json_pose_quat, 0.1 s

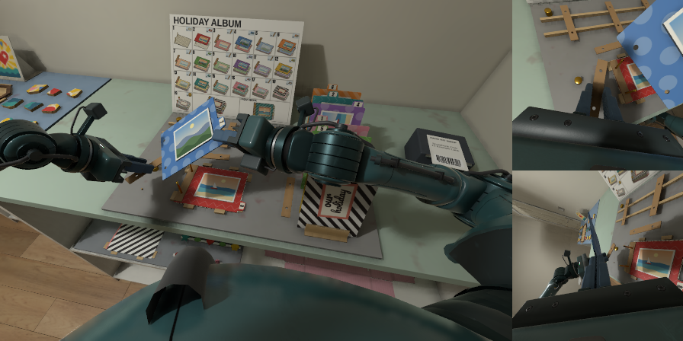R 428 -35 203, 72 63 -29, 16 -57 -81, 1. L 516 148 82, 38 -52 -77, -81 -59 0, 20. Base. Head -14 49. Camera 106 -19 470, 64 -16 -75, -25 -97 0
{"right": {"position": [0.428, -0.035, 0.203], "rotation": [0.451, -0.796, 0.116, -0.387], "gripper": 0.001}, "left": {"position": [0.516, 0.148, 0.082], "rotation": [0.154, 0.838, -0.426, 0.305], "gripper": 0.020}, "base": [0.000, 0.000, 0.000], "head": [-0.248, 0.849]}

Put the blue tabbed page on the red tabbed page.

{"right": {"position": [0.420, -0.026, 0.170], "rotation": [0.465, -0.759, 0.190, -0.415], "gripper": 0.000}, "left": {"position": [0.513, 0.145, 0.084], "rotation": [0.129, 0.872, -0.354, 0.313], "gripper": 0.000}, "head": [-0.246, 0.847]}
